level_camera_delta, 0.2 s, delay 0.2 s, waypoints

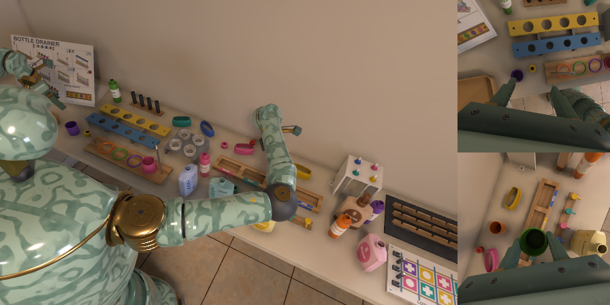R 235 707 622, 36 93 2, 12 -2 -99, 50. L -639 685 847, 26 94 22, 68 -1 -74, 70. Base. Camera 902, 6 74 67, 100 -8 0

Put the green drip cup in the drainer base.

R326495537498454509497 L470626544505544495500 B500500500
